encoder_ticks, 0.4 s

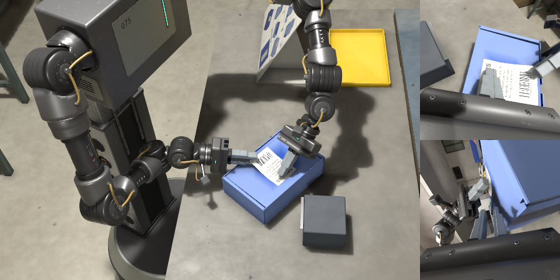R joints 18 18 -98 103 65 -20 -77, 410 23 95, 87 48 -14, -12 -7 -99, 13. L joints 75 23 -110 81 -30 22 -132, 507 25 91, -17 -69 -70, -97 25 0, 0. Torso joints 834. Base. Camera 933 -772 1259, -43 51 -75, 83 55 -11
2256,2248,934,3216,2785,1823,1174,13,2898,2304,793,2971,1712,2300,544,0,834,0,0,2048

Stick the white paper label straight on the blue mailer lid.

2193,2330,913,3350,2832,1873,1081,13,2905,2307,794,2984,1704,2292,553,28,833,0,0,2048
